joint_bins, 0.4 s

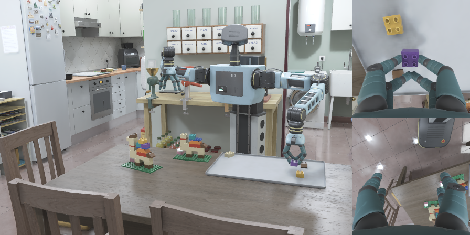R joints 98 88 -62 133 117 -116 -39, 292 -318 334, 0 0 -100, 0 100 0, 112, tips 19 -66 131, 19 66 131, -19 66 131, -19 -66 131. L joints 92 100 -113 103 -96 70 -69, 333 519 53, 0 0 -100, 28 -96 0, 24, tips 19 18 130, 19 -22 131, -19 -4 125, -19 5 126. Torso joints 656. Camera 1879 1183 609, -72 -66 -21, -67 74 -2

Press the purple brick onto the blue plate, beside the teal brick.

128 128 128 128 128 128 128 255 128 128 128 128 128 128 128 128 128 128 128 128 127 97 148 168 126 150 130 22 128 128 128 128 128 128 128 128 128 128 128 128 128
